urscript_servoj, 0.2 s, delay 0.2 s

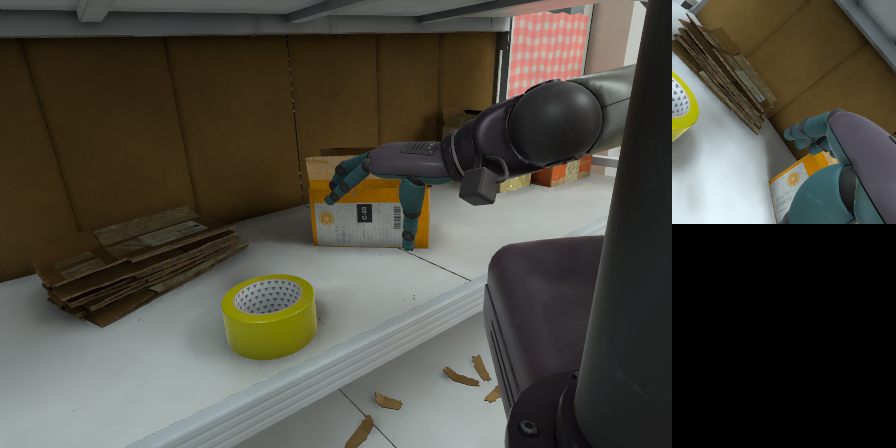R joints 42 85 78 143 17 -36 -115, 334 290 105, 33 40 -85, 20 85 48, 96, tips 15 -12 123, 21 106 124, 4 106 126, -13 106 122, -28 104 102. Torso joints 734. Camera -164 227 290, 91 20 -35, 19 -98 -6
servoj([0.7262, 1.4846, 1.3573, 2.4893, 0.2902, -0.6352, -2.0087])
rq_move(0)
set_thumb([0.015, -0.012, 0.123])
set_index([0.021, 0.106, 0.124])
set_middle([0.004, 0.106, 0.126])
set_ring([-0.013, 0.106, 0.122])
set_little([-0.028, 0.104, 0.102])
set_torso([0.734])

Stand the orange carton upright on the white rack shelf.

servoj([0.8051, 1.4318, 1.4884, 2.5068, 0.4634, -0.4024, -1.9390])
set_index([0.021, 0.105, 0.125])
set_ring([-0.012, 0.107, 0.121])
